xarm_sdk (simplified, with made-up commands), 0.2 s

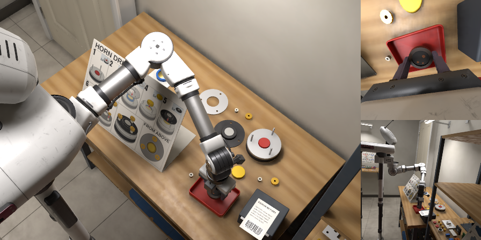R 522 -340 853, 1 0 -100, 4 -100 0, 57. Base. Camera 62 -655 2195, 36 37 -85, 70 -72 -1
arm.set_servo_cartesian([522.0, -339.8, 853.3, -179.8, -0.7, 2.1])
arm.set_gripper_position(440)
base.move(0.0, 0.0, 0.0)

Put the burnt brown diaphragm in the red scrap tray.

arm.set_servo_cartesian([521.6, -339.3, 851.5, -179.8, -0.7, 2.1])
arm.set_gripper_position(402)
